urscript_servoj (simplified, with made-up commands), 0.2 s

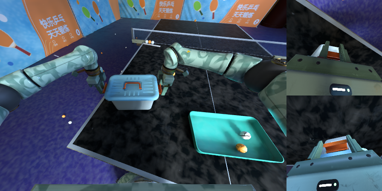R joints 98 24 -95 78 -117 95 114, 575 -114 889, 0 9 -100, -100 -1 0, 75. L joints 86 40 -77 84 115 -113 -10, 568 247 884, 0 0 -100, 100 2 0, 32. Torso joints 270. Base. Head 0 50. Camera 171 0 1300, 64 0 -77, 0 -100 0
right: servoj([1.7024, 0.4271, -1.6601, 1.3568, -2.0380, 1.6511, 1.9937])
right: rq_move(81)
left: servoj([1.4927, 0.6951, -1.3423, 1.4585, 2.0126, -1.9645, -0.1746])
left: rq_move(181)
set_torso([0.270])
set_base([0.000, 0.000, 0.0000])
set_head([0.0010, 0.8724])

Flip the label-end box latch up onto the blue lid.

right: servoj([1.7722, 0.3280, -1.7605, 1.3075, -2.0936, 1.7577, 1.9910])
right: rq_move(94)
set_base([0.000, 0.000, -0.0002])
